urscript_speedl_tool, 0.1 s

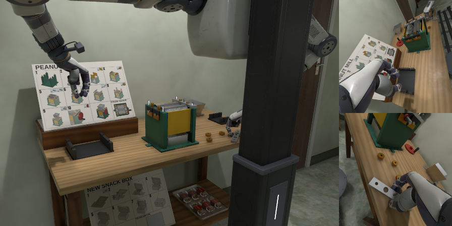R 330 467 1262, 0 100 0, -93 0 36, 27, tips 15 23 125, 24 65 125, 7 64 125, -10 40 66, -21 40 59. L -320 212 973, 0 100 0, -38 0 -92, 17, tips 15 -31 124, 24 -63 126, 7 -63 125, -10 -40 66, -21 -39 60. Base. Camera 1261, 0 28 96, 100 -1 0

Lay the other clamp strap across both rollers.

speedl(in_tool([0.000, 0.000, 0.000, 0.00, 0.00, 0.00]), a=5) # right
rq_move(232) # right
set_thumb([0.000, 0.013, 0.002]) # right
set_index([0.000, -0.020, 0.000]) # right
set_middle([0.000, -0.019, 0.001]) # right
set_ring([0.000, 0.000, 0.000]) # right
set_little([0.000, 0.000, 0.000]) # right
speedl(in_tool([0.000, 0.000, 0.000, 0.00, 0.00, 0.00]), a=5) # left
rq_move(211) # left
set_thumb([0.000, 0.000, 0.000]) # left
set_index([0.000, 0.000, 0.000]) # left
set_middle([0.000, 0.000, 0.000]) # left
set_ring([0.000, 0.000, 0.000]) # left
set_little([0.000, 0.000, 0.000]) # left
set_base([0.000, 0.000, 0.00])
